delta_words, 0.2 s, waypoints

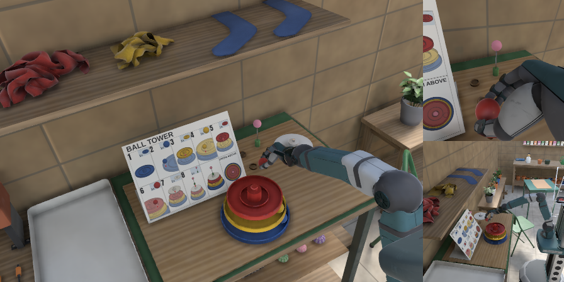R 118 910 989, -61 77 18, 27 -1 96, 31, tips 15 20 124, 21 66 125, 4 66 125. Base. Camera 1050, -5 63 78, 100 9 0

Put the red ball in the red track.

R right 5 up 21 near 55 tipnear 1 ccw 2 tipright 1 close 14t501516497i499490497m500495498 B500500500
